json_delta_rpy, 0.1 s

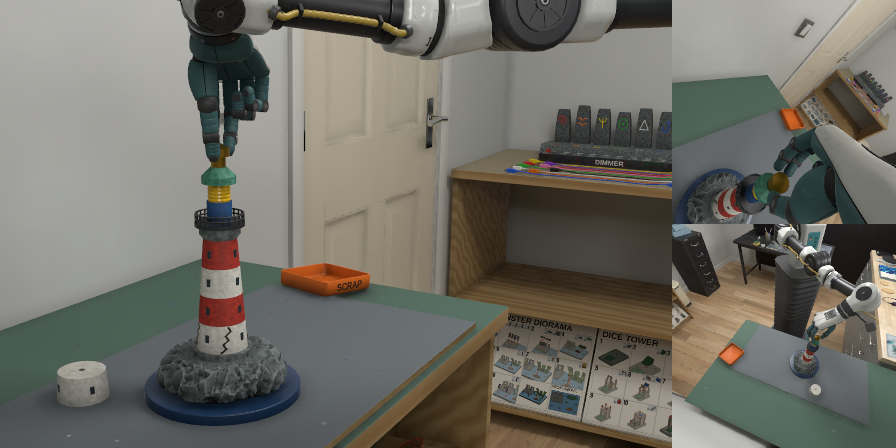R 626 -294 1146, 0 -1 -100, -33 -94 1, 24, tips 15 27 124, 23 66 125, 6 67 125, -10 40 66, -21 39 60. Base. Camera 764 618 1268, -28 -93 -22, -96 29 1

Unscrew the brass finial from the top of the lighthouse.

{"arm": {"position": {"x": -0.6, "y": -0.1, "z": 0.1}, "rotation": {"roll": 0.0, "pitch": 0.0, "yaw": 0.7}, "grip": 0.19, "thumb": {"thumb_x": 0.0, "thumb_y": -1.4, "thumb_z": 0.0}, "index": {"index_x": 0.0, "index_y": -1.2, "index_z": 0.0}, "middle": {"middle_x": 0.0, "middle_y": -1.0, "middle_z": 0.0}}}
